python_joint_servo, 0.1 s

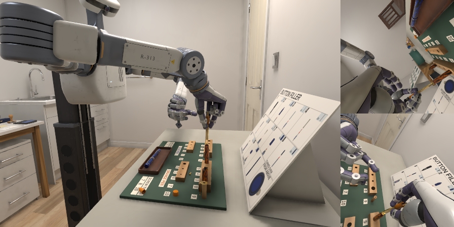R joints 92 62 -99 104 104 -43 -19, 545 -206 969, 1 9 -100, 57 82 7, 1, tips 15 39 124, 24 54 125, 7 54 125, -10 42 59, -22 41 52. L joints 80 29 -115 111 96 26 -115, 477 -120 980, 77 -64 0, 64 77 0, 30, tips 15 -24 124, 24 -69 126, 6 -69 125, -10 -40 66, -22 -39 60. Torso joints 694. Base. Camera 570 -825 1121, -22 96 -18, 97 22 -3
right.servo_j([1.601, 1.078, -1.729, 1.815, 1.816, -0.756, -0.334])
right.gripper.move(0.001)
right.move_thumb(0.015, 0.039, 0.124)
right.move_index(0.024, 0.054, 0.125)
right.move_middle(0.007, 0.054, 0.125)
right.move_ring(-0.010, 0.042, 0.059)
right.move_little(-0.022, 0.041, 0.052)
left.servo_j([1.388, 0.509, -2.003, 1.941, 1.674, 0.455, -2.000])
left.gripper.move(0.030)
left.move_thumb(0.015, -0.024, 0.124)
left.move_index(0.024, -0.069, 0.126)
left.move_middle(0.006, -0.069, 0.125)
left.move_ring(-0.010, -0.040, 0.066)
left.move_little(-0.022, -0.039, 0.060)
torso.move(0.694)
base.move(0.000, 0.000, 0.000)

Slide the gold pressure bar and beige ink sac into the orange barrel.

right.servo_j([1.618, 1.071, -1.742, 1.835, 1.760, -0.762, -0.288])
right.gripper.move(0.000)
right.move_thumb(0.015, 0.044, 0.123)
right.move_index(0.024, 0.052, 0.124)
right.move_middle(0.006, 0.052, 0.124)
right.move_little(-0.021, 0.041, 0.052)
left.move_index(0.024, -0.070, 0.125)
left.move_ring(-0.010, -0.040, 0.065)
left.move_little(-0.021, -0.039, 0.060)
